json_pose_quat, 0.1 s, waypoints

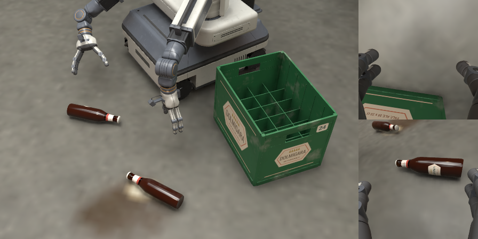R 531 -18 163, 29 83 -47, 88 -43 -21, 126, tips 0 -75 146, 12 74 147, -12 74 147. L 393 458 173, -1 9 -100, -14 -99 -9, 105, tips 0 62 146, 12 -61 147, -12 -61 147. Camera 987 1528 1436, -35 -60 -72, -86 52 -1
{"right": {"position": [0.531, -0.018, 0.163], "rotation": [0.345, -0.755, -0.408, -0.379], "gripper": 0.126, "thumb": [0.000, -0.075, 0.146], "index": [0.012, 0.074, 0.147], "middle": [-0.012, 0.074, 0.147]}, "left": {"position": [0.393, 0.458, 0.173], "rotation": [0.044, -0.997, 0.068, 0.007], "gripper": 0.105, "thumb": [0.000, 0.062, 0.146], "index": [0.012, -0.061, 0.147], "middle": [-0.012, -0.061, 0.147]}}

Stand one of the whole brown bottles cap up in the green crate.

{"right": {"rotation": [0.345, -0.755, -0.408, -0.380]}, "left": {"position": [0.455, 0.478, 0.155], "rotation": [0.115, -0.976, 0.185, 0.027], "gripper": 0.086, "thumb": [0.000, 0.055, 0.146], "index": [0.012, -0.046, 0.147], "middle": [-0.012, -0.046, 0.147]}}
